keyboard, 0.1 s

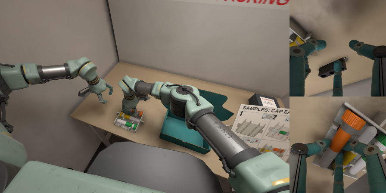R -81 626 400, 0 100 0, -37 0 -93, 23, tips 0 -24 146, 14 11 144, -13 11 144. L -241 536 452, 7 98 16, -93 0 37, 52, tips 0 34 146, 29 -17 147, -29 -17 147. Base. Camera 665, 0 77 64, 100 0 0

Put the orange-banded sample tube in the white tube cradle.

R> x15 thumb 0 -3 2 index 4 2 2 middle -5 2 2 L> x1
